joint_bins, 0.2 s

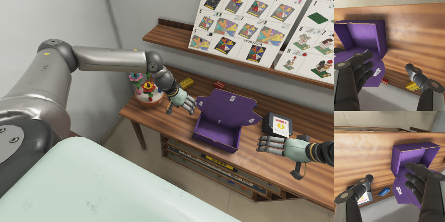R joints 81 73 -96 117 -51 -3 35, 498 -267 936, 27 37 -89, -15 93 34, 69, tips 0 -44 145, 23 42 147, 0 42 147, -23 43 147. L joints 81 51 -95 111 -54 -12 51, 547 138 936, 28 -36 -89, 11 93 -34, 69, tips 0 44 145, 23 -42 146, 0 -42 147, -23 -42 147. Torso joints 785. Base. Camera 120 31 1501, 52 26 -81, 44 -90 0

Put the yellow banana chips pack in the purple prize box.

135 120 133 146 107 115 169 140 128 128 128 128 128 128 128 128 128 128 128 128 128 128 128 128 128 128 128 141 128 128 128 128 128 128 128 128 128 128 128 128 128 128 128 128
